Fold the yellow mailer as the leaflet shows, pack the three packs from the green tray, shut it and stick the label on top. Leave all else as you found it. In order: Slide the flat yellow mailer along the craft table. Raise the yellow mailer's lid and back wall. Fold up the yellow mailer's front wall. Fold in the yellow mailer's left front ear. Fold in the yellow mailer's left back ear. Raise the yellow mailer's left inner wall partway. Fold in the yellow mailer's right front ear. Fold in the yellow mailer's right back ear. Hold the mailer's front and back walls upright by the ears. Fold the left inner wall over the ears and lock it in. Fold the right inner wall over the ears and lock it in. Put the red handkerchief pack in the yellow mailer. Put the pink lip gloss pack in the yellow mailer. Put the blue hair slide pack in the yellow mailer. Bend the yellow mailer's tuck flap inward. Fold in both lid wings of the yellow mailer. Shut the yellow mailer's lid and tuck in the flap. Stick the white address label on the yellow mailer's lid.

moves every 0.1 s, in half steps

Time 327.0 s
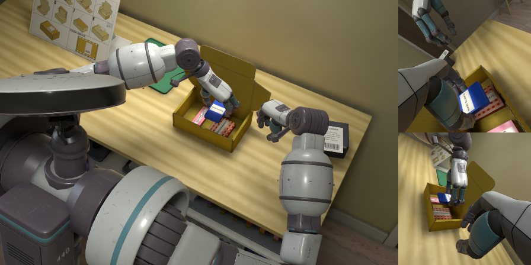C551 R569802492493599516464483592029t522533653i530583655m506583654e571802361 L532822529510598518413500549054t521481653i530407655m506406654e397780513

L505580495
L498568500
L500550502
L500538500
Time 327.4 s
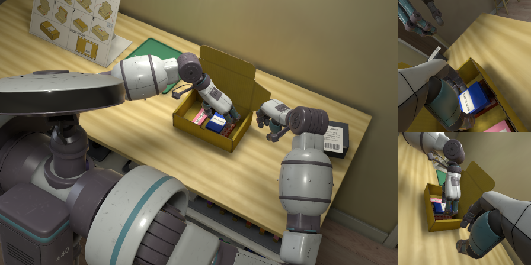C551 R568802492493599516464483592029t522533653i530583655m506583654e571802361 L533836528511598518414500550054t521481653i530407655m506406654e398786509

L500522500
hold
hold
hold
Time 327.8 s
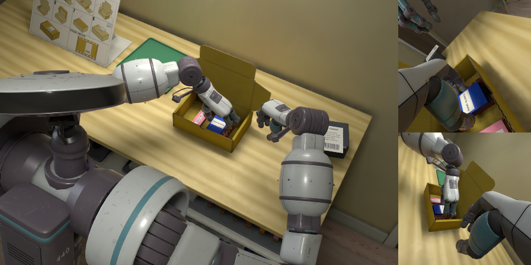C551 R568802492493599516464483592029t522533653i530583655m506583654e571802361 L533839528511598518414500550054t521481653i530407655m506406654e398787508

hold
hold
Lt500495500i500504500
Lt500501500i500501500m500501500
Li500499500m500499500
